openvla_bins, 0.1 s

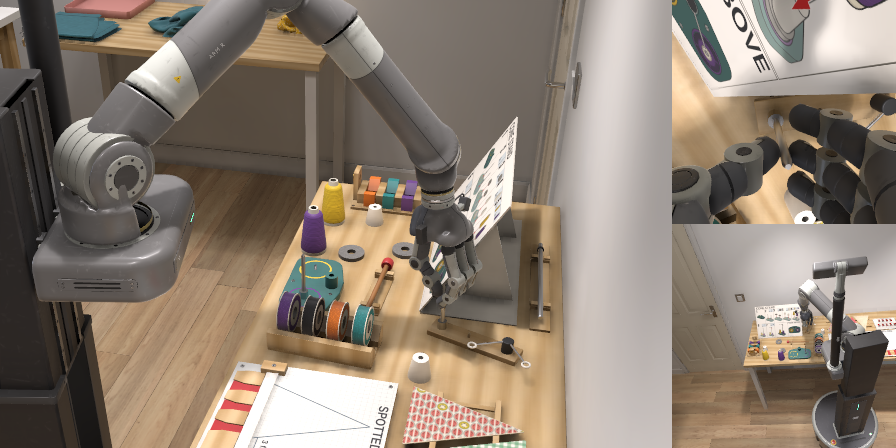R 203 120 1589, 11 90 41, 76 19 -63, 6, tips 0 -16 176, 30 12 178, 0 13 178, -30 15 178. Base. Camera 1010, 1 -86 -51

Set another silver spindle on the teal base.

128 128 128 128 128 128 9 128 126 128 128 127 128 128 130 128 128 128 128 128 128 128
